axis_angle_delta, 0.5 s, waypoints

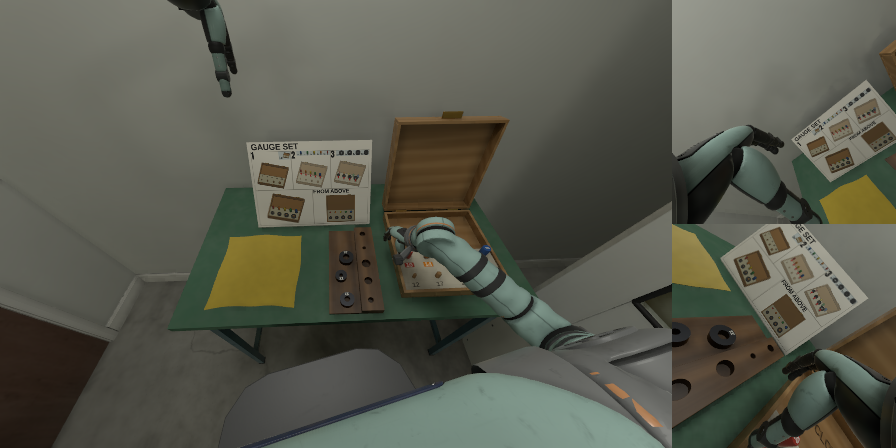R 396 -280 100, 0 0 -100, 100 5 0, 76, tips 13 -5 104, 18 84 105, 4 84 105. L 487 41 544, 0 0 -100, -100 0 0, 81, tips 13 10 103, 18 -89 104, 3 -90 105. Base. Head -14 49. Camera 76 -21 657, 63 -16 -76, -25 -97 0

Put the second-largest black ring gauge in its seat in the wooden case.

right position: 5.3 12.9 -4.6; rotation: 0.57 -0.64 0.52 0.2; gripper: 7.6; thumb: 0.0 0.0 0.0; index: 0.0 0.0 0.0; middle: 0.0 0.0 0.0
left position: 0.0 0.1 0.0; rotation: -0.93 -0.35 -0.13 0.1
base: 0.0 0.0 0.0
